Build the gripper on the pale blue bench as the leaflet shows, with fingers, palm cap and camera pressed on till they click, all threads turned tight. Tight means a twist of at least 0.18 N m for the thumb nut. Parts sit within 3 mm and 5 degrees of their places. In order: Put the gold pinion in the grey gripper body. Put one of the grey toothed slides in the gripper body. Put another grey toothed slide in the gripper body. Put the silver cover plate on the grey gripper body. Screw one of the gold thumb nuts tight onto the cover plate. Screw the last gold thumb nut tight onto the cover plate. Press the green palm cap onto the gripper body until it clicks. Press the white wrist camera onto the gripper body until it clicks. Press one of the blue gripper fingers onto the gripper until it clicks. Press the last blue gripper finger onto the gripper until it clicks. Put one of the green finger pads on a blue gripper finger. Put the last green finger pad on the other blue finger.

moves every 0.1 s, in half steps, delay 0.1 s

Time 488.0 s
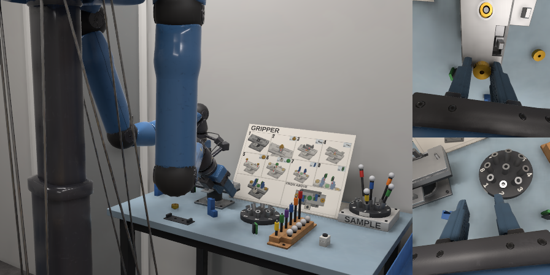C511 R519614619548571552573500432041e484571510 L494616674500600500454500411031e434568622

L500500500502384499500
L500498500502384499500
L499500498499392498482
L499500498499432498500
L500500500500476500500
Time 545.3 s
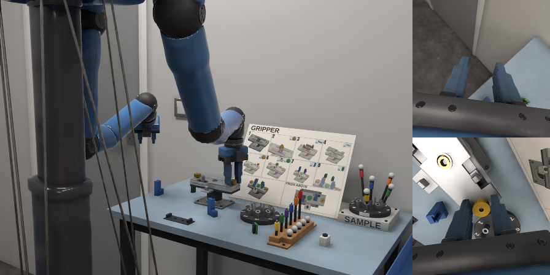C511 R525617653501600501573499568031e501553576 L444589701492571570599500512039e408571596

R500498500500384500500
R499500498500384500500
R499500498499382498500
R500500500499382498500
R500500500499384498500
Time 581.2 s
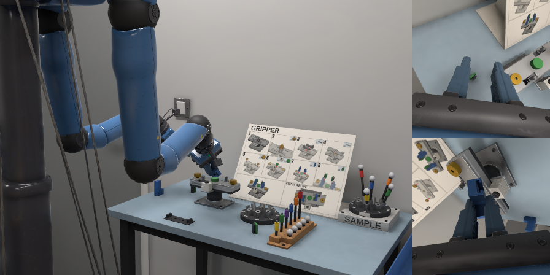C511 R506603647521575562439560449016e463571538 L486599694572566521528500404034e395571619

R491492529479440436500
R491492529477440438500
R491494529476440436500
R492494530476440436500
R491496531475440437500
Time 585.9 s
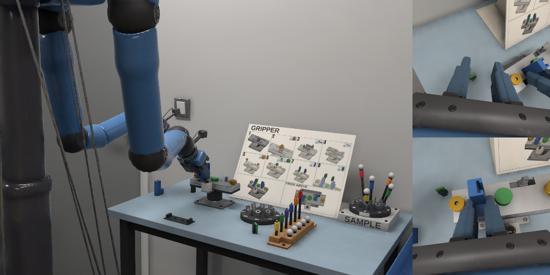C511 R501613666539571559584499445021e463568553 L486598694572566521528500404034e395571619

hold
hold
hold
hold
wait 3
R494480492500500500510 L493492497512508503500
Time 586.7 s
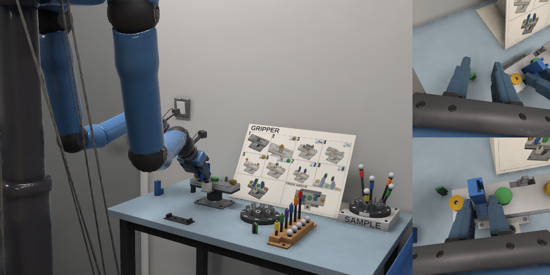C511 R500613666539571559584499445024e463568553 L486599694572566521528500404034e395571619

R489458478501502502506 L485486496526516506500
R491444460507508507500 L480488492541524510500
R500440441514518512500 L477492492553534516500
R528460419514540527500 L476496490561542523500
R555488402515560541500 L475498489566546527500
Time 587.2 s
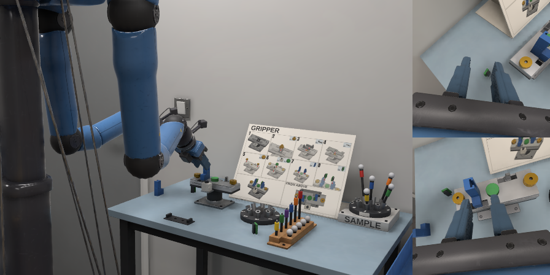C511 R501601653540571558573513433030e461571542 L480596692570565529499542409034e390572614

R565508399515570548500 L476504490568548530500
R566514403513576549500 L477506492566548534500
R564516410511578549500 L478506494564548535500
R560516412511578546500 L478506494564550535500
R556516413510580545500 L479508491562550539500
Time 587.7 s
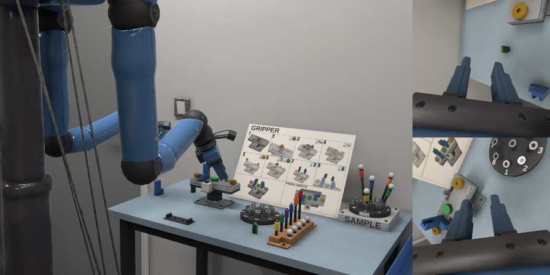C511 R519603627539584539501542409030e461572534 L474598690565565539447576462034e385572607

R554518414509582543500 L480506492562550539500
R555520416506582540500 L480506492561552540500
R553528415504582539500 L481508491559552541500
R551538417499580540500 L483508493558550542500
R547546422495578541500 L481506494559550544500
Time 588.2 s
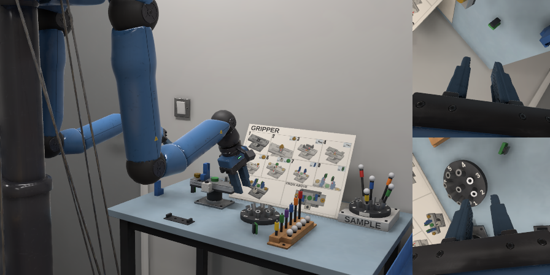C511 R533611604525595518424530442030e466571536 L468600687560565546420548535034e380571602

R535556436488566538500 L481506494557550545500
R523560454486548535500 L483508493555550546500
R510550473486530525500 L483508493554552548500
R502534486489514515500 L483510493554552548500
R499516496 L481510494552552549500
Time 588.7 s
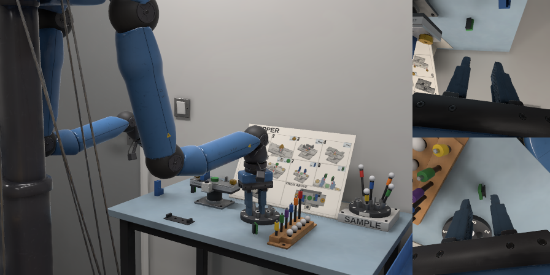C511 R539625593501600500403501477030e476569543 L463602685555565553443482580034e375570597

R500504500498500501500 L481510494552550552500
R497500500500500500500 L484510494552550552500
L485512493549552551500
R500500500 L485514493548552554500
L485514496548552554500
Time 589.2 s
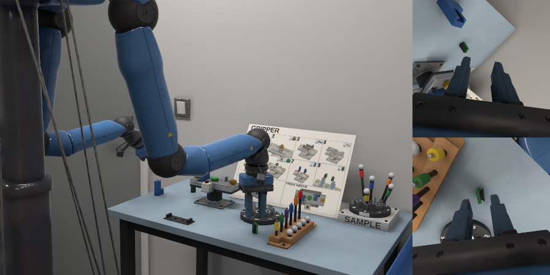C511 R539625592500600500403500477030e476569543 L459605684549564558507430571034e372569595

L485516496548552554500
L485518496547552555500
L488520497545552556500
L490520497544552557500
L492520499544552557500
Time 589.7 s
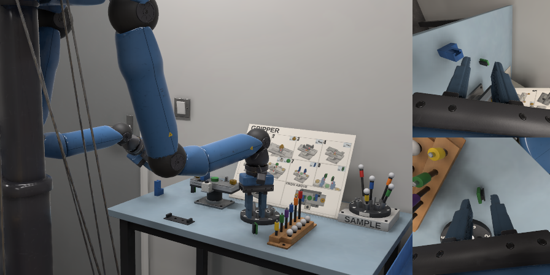C511 R539625593500600500403500477030e477569543 L455610683545564562571432518034e369569593

L492524499541550557500
L493526500541550557500
L496526501538550556500
L497524502532542548500
L498520501525534539500
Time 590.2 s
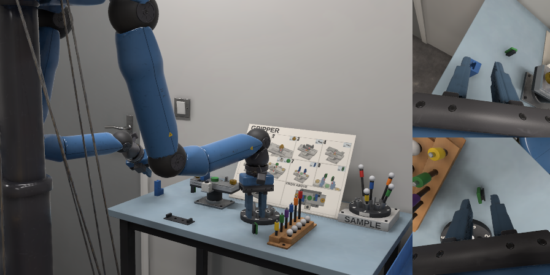C511 R539625593500600500403500477030e477569543 L454617683541563565590481461034e369569594

L500518503518526529500
L500516503510516520500
L500510500505508511500
hold
hold
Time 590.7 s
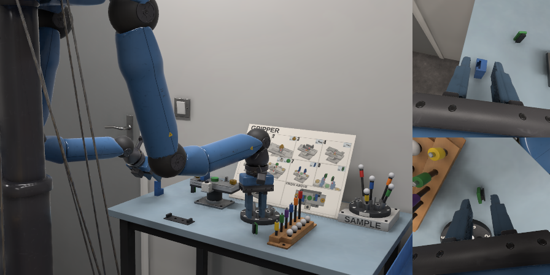C511 R539625593500600500403500477030e477569543 L454621683540564566585500448034e369569595

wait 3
L501500502
hold
hold
L502498499
hold
L501502502
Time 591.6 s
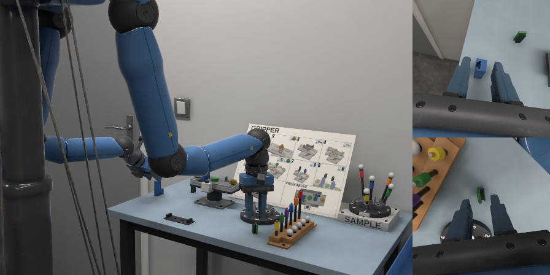C511 R539625593500600500403500477030e477569543 L454621683540564566585500448034e370569595

L505518511
L514536520
L519546526498498501500
L519548530
L516542526
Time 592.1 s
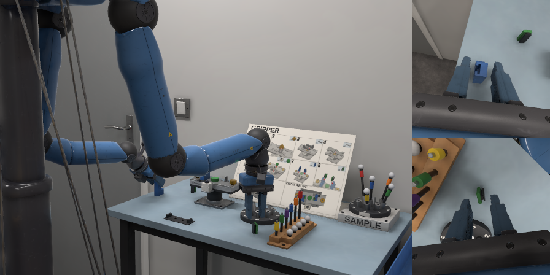C511 R539625593500600500403500477030e477569543 L457629688539564566586500449034e377571600

L512532516
L505516507
hold
L500498500
L500498500500500500473
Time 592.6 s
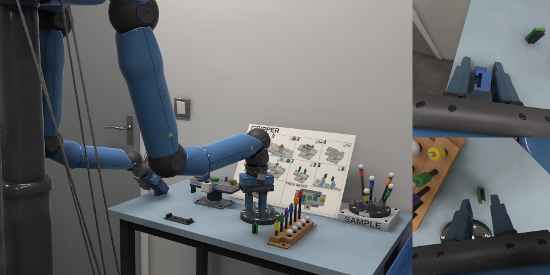C511 R539625593500600500403500477030e477569543 L459635691539565566586500449034e380571603

hold
L500500500
hold
hold
hold
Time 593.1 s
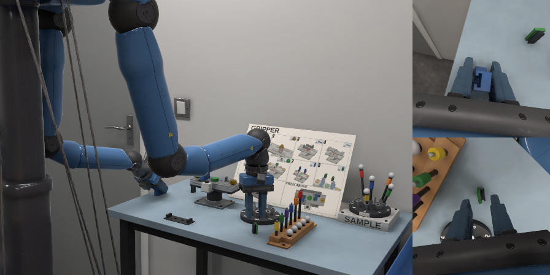C511 R539625593500600500403500477030e477569543 L459635691539565566586500449021e380571603

hold
hold
L500478500502500496500
L503452500505500494500
L504428499507498493500
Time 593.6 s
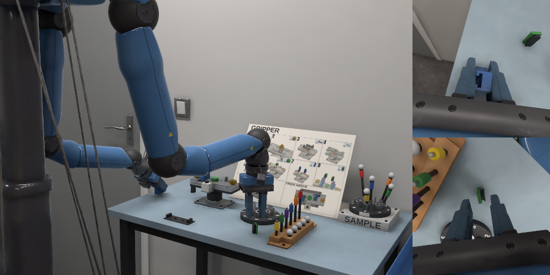C511 R539625593500600500403500477030e477569543 L460630691541562567586499449021e378571601

L510408497509496489500
L521392492511498485500
L533386488510500483500
L552392480508502484500
L571406471507504485500
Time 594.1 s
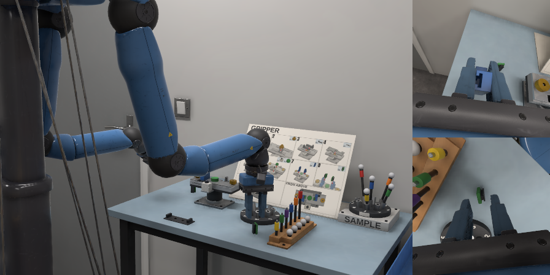C511 R539625593500600500403500477030e477569543 L467601688547551572586492449021e374571600

L588428461502506489500
L602450454497508492500
L610472451496508498500
L611492450494508502500
L610506448492506506500
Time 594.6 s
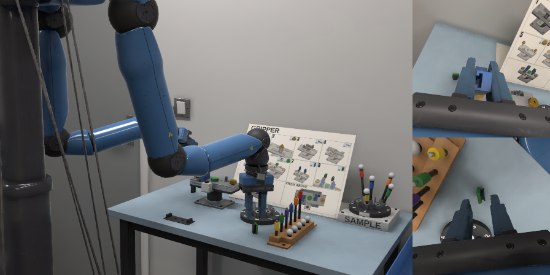C511 R539625593500600500403500477030e476569543 L495589676554549568582487445021e389572610

L606516449491504509500
L597532453493502515500
L584548459494500519500
L556556472492500520500
L528554485494500519500
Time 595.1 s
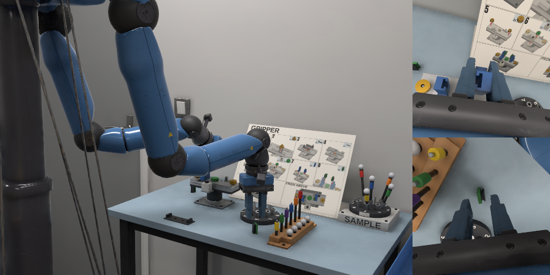C511 R539625593500600500403500477030e476569543 L520600665546561565583495445021e414568614

L509544491497500512500
L500532497499500506500
L497516500
hold
hold
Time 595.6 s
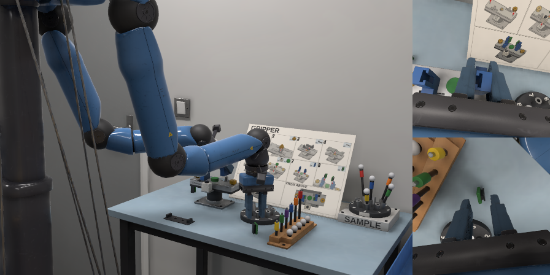C511 R539625593500600500403500477030e476569543 L521607664543564564583500445021e417567614

hold
L501504502498500501500
L501506502
L500508500
L499508498
L499508498
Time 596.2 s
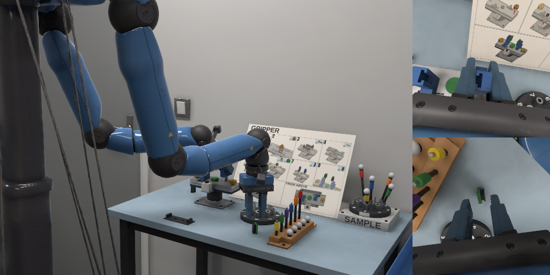C511 R539625593500600500403500477030e477569543 L521609664542565563583500445021e418566614

L500508500
hold
hold
hold
hold
L500506500
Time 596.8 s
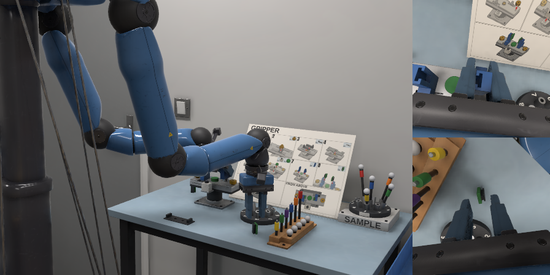C511 R539625593500600500403500477030e477569543 L521610664542565563583500445021e418566614

L500512500
L500514500
L500512500
L500512500
L499514498
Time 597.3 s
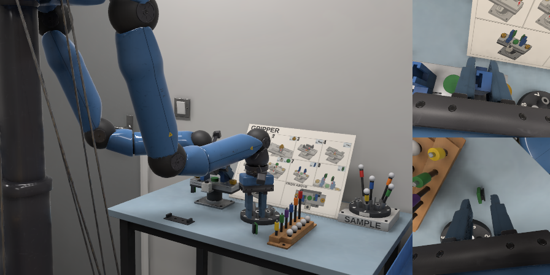C511 R539625593500600500403500477030e477569543 L521613664542565563583500445021e418566614

L500518500
L500524500
hold
hold
L498512501
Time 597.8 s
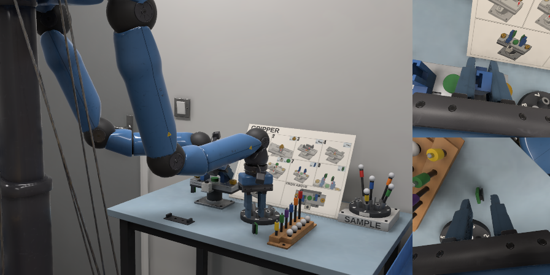C511 R538625592501600500403501477030e476569543 L521613664543564564583499445021e418566614

L498502501
L500496500
L500490500
L500488500
hold
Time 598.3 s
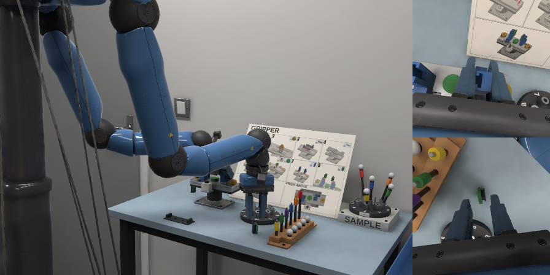C511 R539625593500600500403500477030e477569543 L522613664542565563583500445021e418566614

hold
hold
L500494500
L500498500502500499510
L498498501502500499504
hold
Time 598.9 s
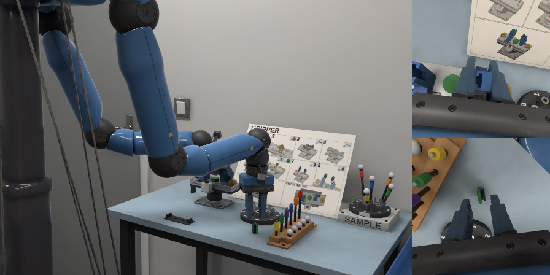C511 R539625593500600500403500477030e477569543 L521613664542565563583499445021e418566614

hold
hold
hold
hold
hold
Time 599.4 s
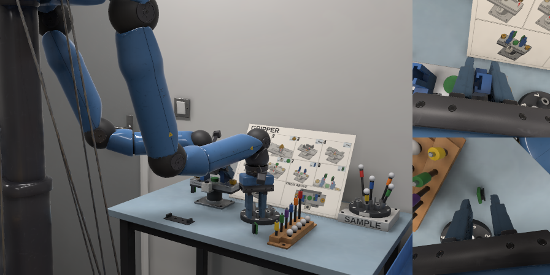C511 R539625593500600500403500477030e477569543 L521613665542565563583500445025e418566614

hold
hold
R500514500 L493484490500500500510
R500530500 L486464480
R500530500 L482448471
R500522500 L475438469500500500505
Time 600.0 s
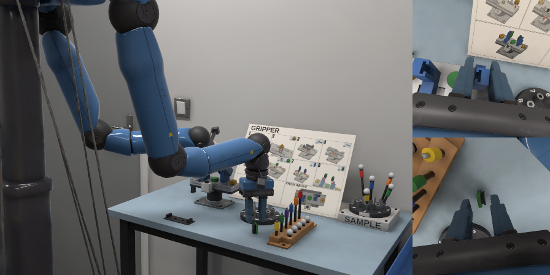C511 R539630593500600500403500477030e477569543 L519606661543565563583499445035e415568613

R500512500 L462436471501498502500
R497504500500500500470 L446440482501494502500
L423462509500488500500
L401488537500484500500
L392504553500480500500
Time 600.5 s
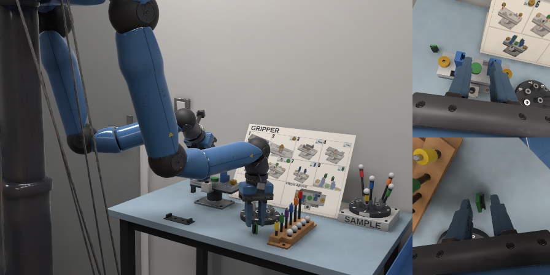C511 R539632593500600500403500477022e477569543 L501594660538565566587500451031e401571611

L390512556500478500500
L393518557500478500500
L396524555501478502500
L401536551501478502500
L411546544500480500500
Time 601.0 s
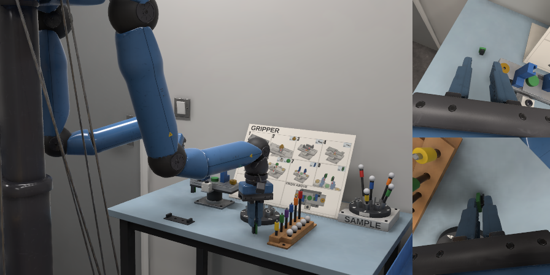C511 R539632593500600500403500477011e477569543 L472600674524565572595500469031e383572608

L435554532500486500500
L458558520501490502500
L478548511501494502500
L492532503500496500500
L498516501
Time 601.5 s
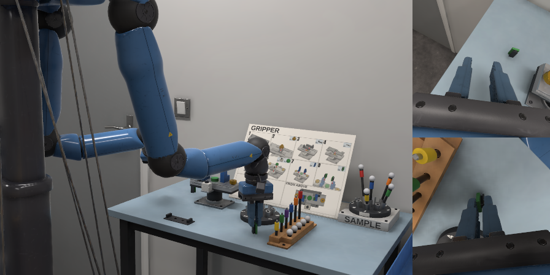C511 R539632593500600500403500477011e477569543 L461613680517565574597500478031e378571605

L500504500
hold
hold
R501478502504502495500
R502452506507504490500
R497430517514512485500
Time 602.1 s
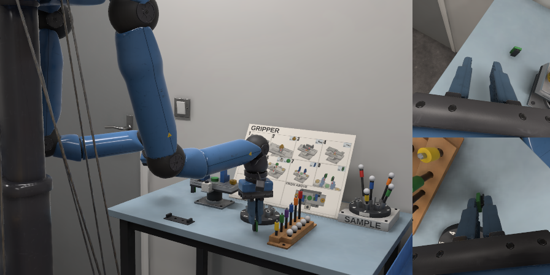C511 R539627593504600503402505479011e475570542 L461613680517565574598500478031e378571605

R492414530519518482500
R483408552523522484500
R471410573523526491500
R464422590520528498500
R459436601518528504500
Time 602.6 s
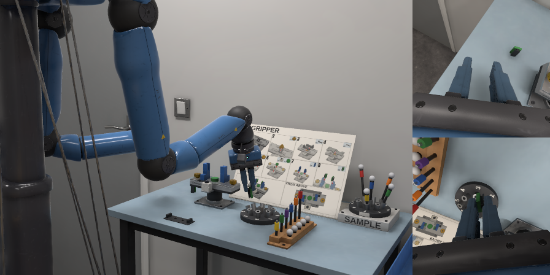C511 R533603609518596519402518503011e471570542 L461613679517565574598500478031e378571605

R453450605511528512500
R449458608506530515500
R447464607504532516500
R448468609506532515500
R447470612512530513500
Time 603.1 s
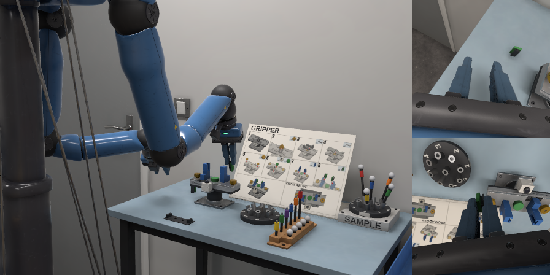C511 R519592639512597521406505533011e476564561 L461613680517565574598500478031e378571605

R447472612515528511500
R450480605504524512500
R453490593486520515500
R463508568471516518500
R475524540466510517500
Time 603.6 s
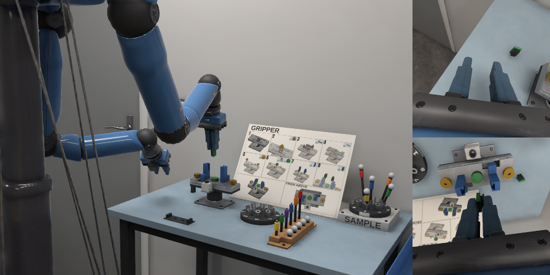C511 R506589665504599513416497553011e478550584 L461613680517565574598500478031e378571605

R487528517475504510500
R494524502488500504500
R498514497
R500502497500500500500
hold
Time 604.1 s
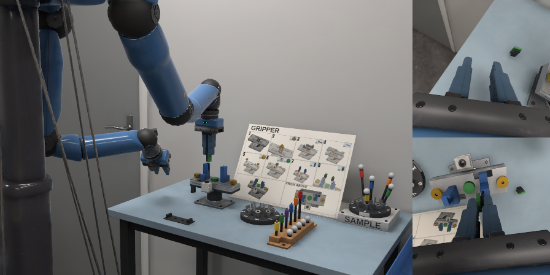C511 R504594667500600500417500555011e479543592 L461613680517565574598500478031e378571605

R500500500
hold
R500504500502500499500
R499506498
R499508498503500500500
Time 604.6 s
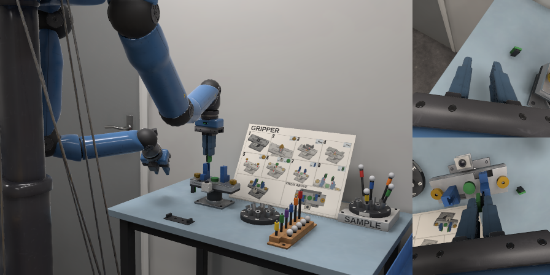C511 R504595667500600501417500555011e479544591 L461613680517565574598500478031e378571605

R499508498
R500508500
R500508500
R500506500
hold
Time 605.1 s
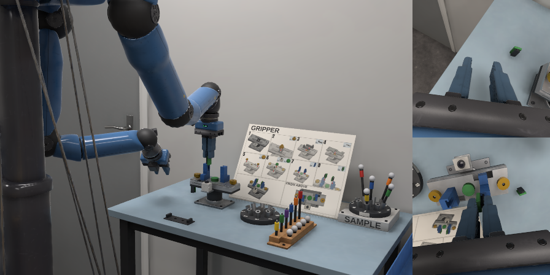C511 R504597667500600502417499555011e479545590 L461613680517565574598500478031e378571605

hold
hold
R500504500
R500510500
R500512500
R500512500
